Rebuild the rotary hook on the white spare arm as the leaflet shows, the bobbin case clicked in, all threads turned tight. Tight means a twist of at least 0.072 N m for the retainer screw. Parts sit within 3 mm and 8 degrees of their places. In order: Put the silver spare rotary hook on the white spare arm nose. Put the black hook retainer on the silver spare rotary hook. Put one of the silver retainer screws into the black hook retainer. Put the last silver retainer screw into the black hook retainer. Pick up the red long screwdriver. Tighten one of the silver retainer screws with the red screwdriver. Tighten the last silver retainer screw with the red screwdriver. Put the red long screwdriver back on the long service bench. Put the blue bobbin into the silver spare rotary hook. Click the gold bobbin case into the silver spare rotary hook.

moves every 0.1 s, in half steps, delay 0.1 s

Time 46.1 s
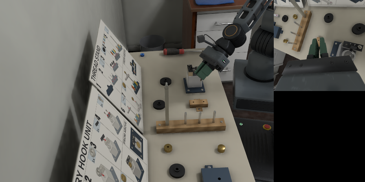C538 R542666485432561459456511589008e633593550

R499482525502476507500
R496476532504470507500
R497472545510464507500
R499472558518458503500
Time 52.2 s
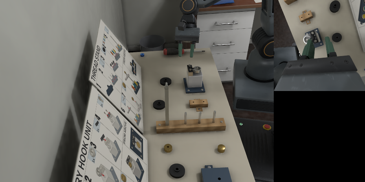C538 R533663515493580441401500511039e616593545

R489528584506412502500
R489528584506412502500
R488528586506410502500
R487528586505410504500
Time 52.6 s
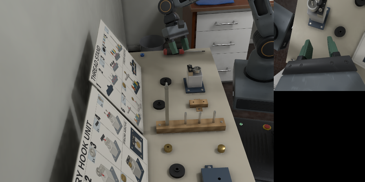C538 R531669535529582451415499448046e596599549

R483528591505410504500
R482530595505414506500
R480532592505424506500
R481532582503438503500
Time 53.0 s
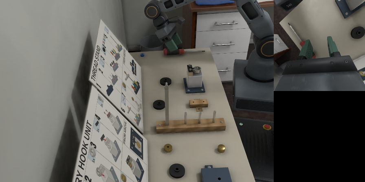C538 R528674554551584480465499406046e582607552

R486530560503456503500
R490528539501474502500
R494518519502488501500
R498508506502496501500
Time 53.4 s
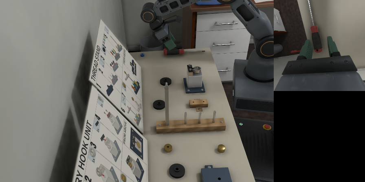C538 R525681568553585498498499400046e578611554

hold
hold
R489518503500498500500
R481534507
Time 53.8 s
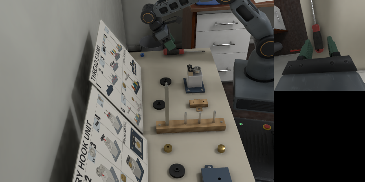C538 R525682569553585500500500400046e577611555

R479542508
R483538507
R490530505
R495520503
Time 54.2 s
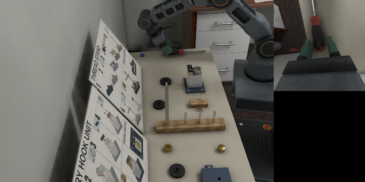C538 R521690571553585500501500400046e572616556

R500508500
R500504500
hold
R500500500500500500494
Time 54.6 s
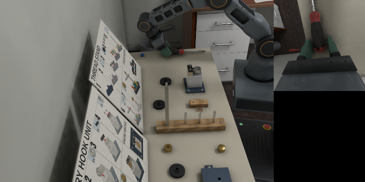C538 R520692571553585500501500400046e571617556

hold
hold
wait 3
R500500500500500500494
hold
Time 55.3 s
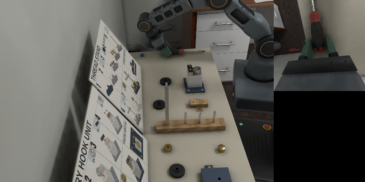C538 R520692571553585500501500400036e571617556

R500500500500500500494
hold
R500500500500500500494
hold
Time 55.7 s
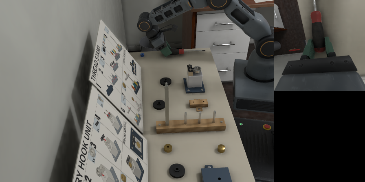C538 R520692571553585500501500400032e571617556

R500500500500500500494
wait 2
R500486500
R499470498500498500500
R493450483500492506500
R484438464498486512500
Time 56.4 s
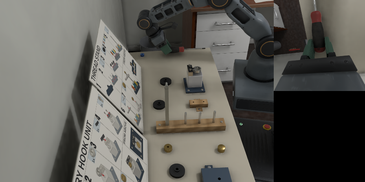C538 R520688570552585501502500400032e572616556

R477436439498476520500
R470440420496468526500
R474440406492460533500
R481440402488456538500
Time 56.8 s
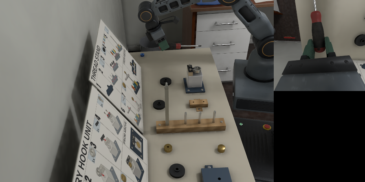C538 R514674556535593508523500403032e578610549

R495436405482450540500
R508434406477444541500
R521434417470440543500
R530436434463438541500
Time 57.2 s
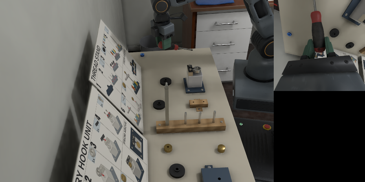C538 R513660535502600501559500419032e594600542

R533440454457436537500
R529450473455438530500
R517458493453440523500
R506464506452440519500
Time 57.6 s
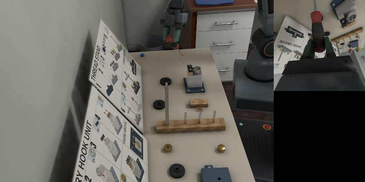C538 R520649525483592465590499456032e612594545

R488474517450440514500
R475484522452440508500
R456498520455446503500
R449508516463456499500
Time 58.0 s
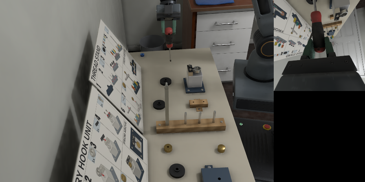C538 R516643529500571430600500499032e603596549

R457520510473470498500
R472528504484482499500
R489518501494492500500
R498506501498498499500
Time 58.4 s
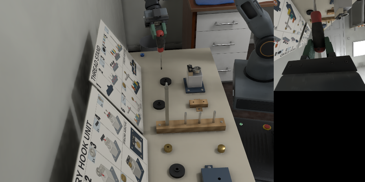C538 R508648531516557420598501520032e584606554

hold
R500500500
R500502500500500500508
R500508500
R500516500
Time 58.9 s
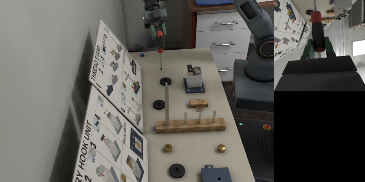C538 R508648531516557419598501520032e583607554

R500518500
R500514500504500499500
R500510500516500503500
R498512499529500507500
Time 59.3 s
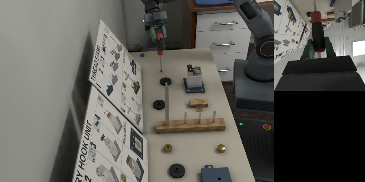C538 R508651531516558420598501520032e582607554

R500512500538500507508
R500510500539500508500
R498510499539502508500
R498510499537502509500
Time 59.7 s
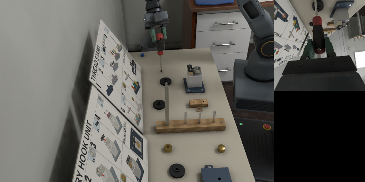C538 R508652531513576436598500520032e585605551

R500510500537500509500
R500510500538500507500
R499510502538500507500
R498510501537500509500
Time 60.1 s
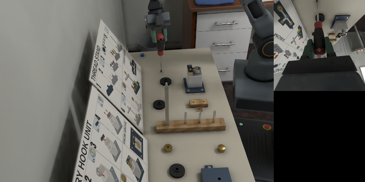C538 R508653531508591460598500520032e589602547

R500510500537500509500
R500510500538502507500
R498512501539502508500
R498512501538500507500
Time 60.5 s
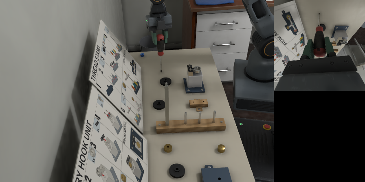C538 R508654531503599486598500520033e592601543

R499512502537500509500
R499514502535500509500
R499522502524500505500
R498528501508500502500
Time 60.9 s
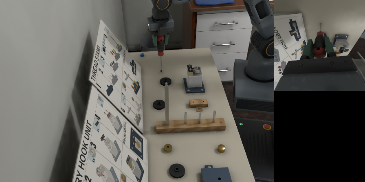C538 R508655531497599513598501520033e593600539

R498524501492500498500
R498518501484500497500
R497516503478500496500
R497514503476500495500
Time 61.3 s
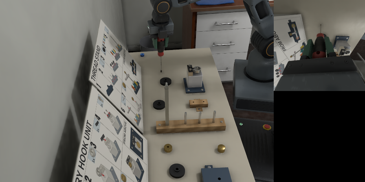C538 R508658531497599511598500520033e593600540

hold
hold
hold
R500494500498500499504
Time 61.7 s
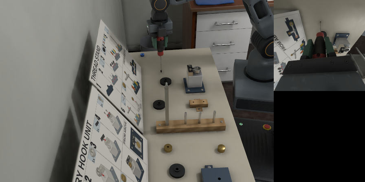C538 R508659531500600501598500520033e592601541

R499482502
R495480503492500500500
R490490505486500498504
R488498507484500497500
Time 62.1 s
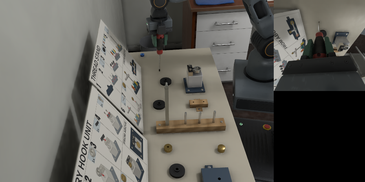C538 R508656532500600498598500520032e592601542

R491498503486500498500
hold
R500500500498500499500
R500500500
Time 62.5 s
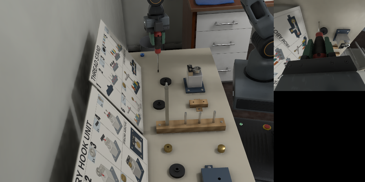C538 R506655533501599488598501520032e590602543

hold
R502502501500500500508
R508510502
R513518504
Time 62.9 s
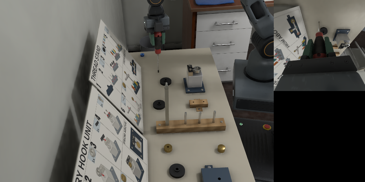C538 R506656533502599488598501520032e590602543

R510516503
R504512501502500501500
R499510502510500501500
R498510506520500502500
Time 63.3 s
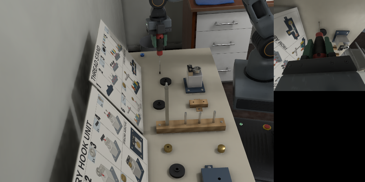C538 R508658533501599489598501520032e592601543

R498510506526500504500
R500510506528502504500
R500510506528502504500
R498510506524500503500
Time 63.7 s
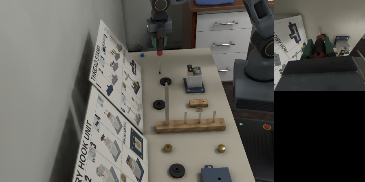C538 R507659534497600507598501520032e592601541

R499510504516500503500
R499508502506500500500
R502508494492500498500
R502506488485500495500
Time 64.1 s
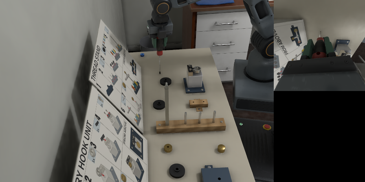C538 R507659535496599515598501520032e593600540

R503506484479500494500
R503504484477498493500
hold
R501502496494500498500
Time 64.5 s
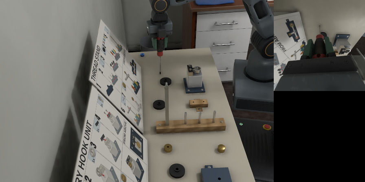C538 R508659532499600501598500520032e592601541

hold
hold
R500488500500500500490
R502470499500498500500
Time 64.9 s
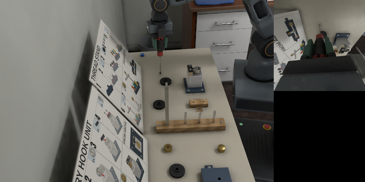C538 R508659531500600500598500520032e592601541

R513452491500482500500
R529444481500464500500
R544444472502440501500
R553448464501422502500
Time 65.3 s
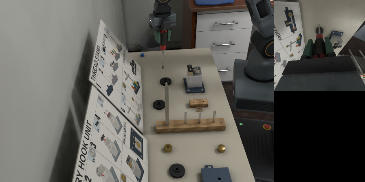C538 R512649529500600500592500539032e595599541

R555452462499414502500
R555456462500410500500
R553460462500412500500
R553460462500414500500
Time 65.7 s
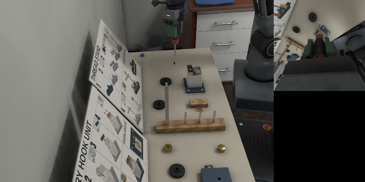C538 R524639520499600499549501587032e606595540

R552462466500424500500
R547470468500438500500
R540482472500458500500
R529494480500476500500
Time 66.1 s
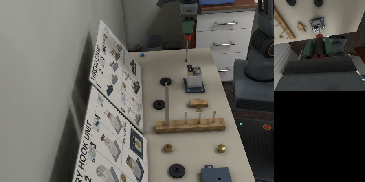C538 R535631512500600499498501600032e613594541

R513500491500488500500
hold
hold
hold
R498502501
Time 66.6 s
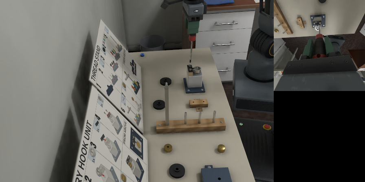C538 R537631510500600499490501600032e616593541

R493506502
R493508502
R498510501
R500510500
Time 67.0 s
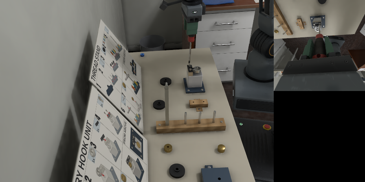C538 R536633511500600499490501600032e615593541

R500510500
R500510500
R500512500
R500500500
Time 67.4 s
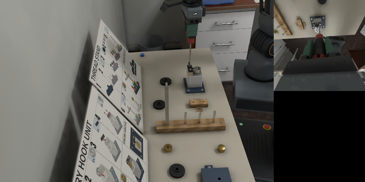C538 R536634511499600499490501600032e616593541

hold
hold
hold
hold
hold
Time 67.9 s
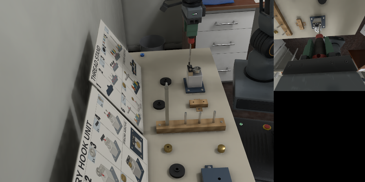C538 R536634511500600499490501600032e616593541

R500500500501546498500
R500502500499592498500
R499502502499608498500
R500502500498608499500
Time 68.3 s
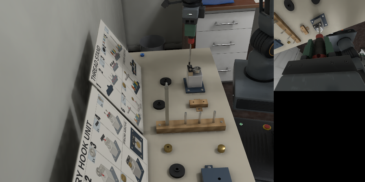C538 R536634511500600499534501594032e616593541

R498502499498608499500
R498502499498608499500
R498502499498606499500
R498504499498606499500
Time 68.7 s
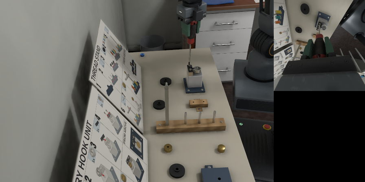C538 R536634511500600500592500539032e616593541

R499504498498610499500
R499504498498610499500
R499504498498606499500
R498504499496608501500
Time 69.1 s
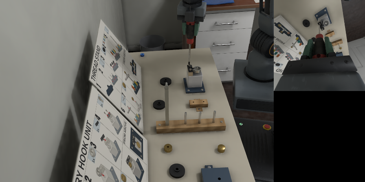C538 R537634511500600501591501459032e616593541

R496504499496608501500
R496504499498610501500
R496504499498608499500
R498504499498608499500
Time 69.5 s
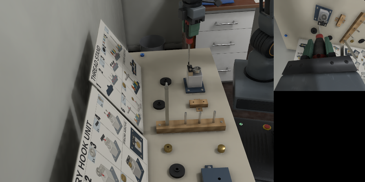C538 R536634511500600500532500405032e616593541

R500504500498608499500
R500504500498608499500
R500504500499608498500
R500504500499610498500
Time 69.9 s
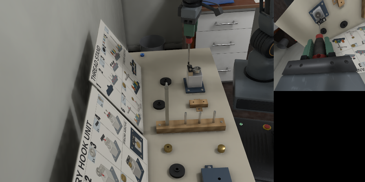C538 R536634511499600500453499412032e616593541

R500504500499608498500
R500504500499606498500
R500504500499608496500
R500504500499608496500
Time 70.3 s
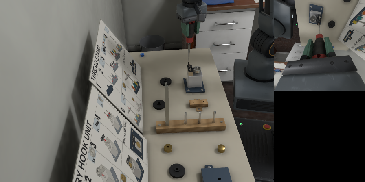C538 R536634511499600500403499475032e616593541

R502504501499606498500
R502504501499608498500
R502506501499610496500
R501504498497600495500
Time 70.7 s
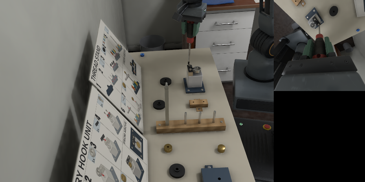C538 R536634511499600500416499554032e616593541

R501496498499560498500
R501490498499514498500
R500488500500460500500
R499494502501416502500
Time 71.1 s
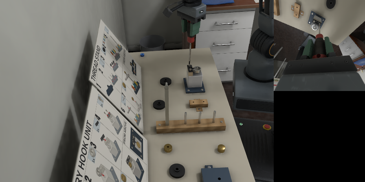C538 R536633511501600499437501577032e615593541

R500498500501398502500
R502500501502398501500
R500500500502396501500
R500500500499394502500
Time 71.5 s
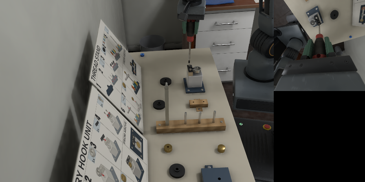C538 R536633511500600501401500513032e615593541

R500498500499394502500
R499498502501396502500
R500500500502396501500
R500500500502396501500
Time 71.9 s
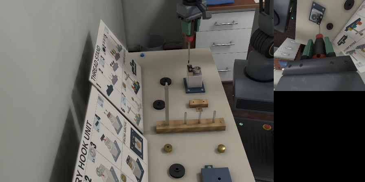C538 R536633511499600500422500438032e615593541

R500500500501394502500
R500500500501396502500
R500498500502396501500
R500498500502394501500
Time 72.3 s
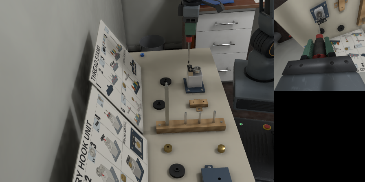C538 R536633511499600500490500401032e616593541

R500500500501396502500
R500500500499396502500
R500500500502396501500
R499500502502394501500
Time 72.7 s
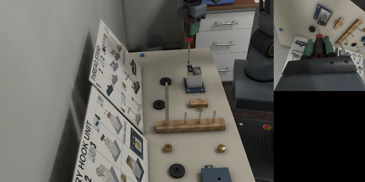C538 R536633511499600500564500423032e616593541

R500500500501394502500
R500498500501396502500
R500498500501394502500
R500500500502396501500
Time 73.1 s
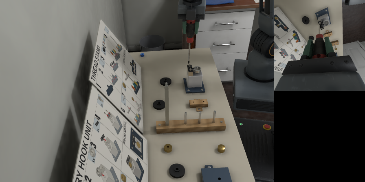C538 R536633511499600500600501492032e616593541

R500500500502396501500
R500500500499402502500
R500508500499438502500
R499514502
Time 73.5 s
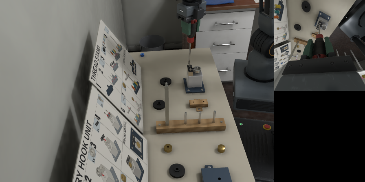C538 R536633511499600499580501560032e615593541

R500512500
hold
hold
R500504500501500498500
hold
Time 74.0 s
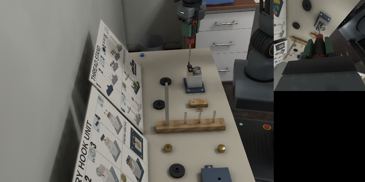C538 R536634511499600499577501564032e616593541

hold
R500504500501544498500
R500504500499590498500
R500506500499606498500
R500506500499606498500
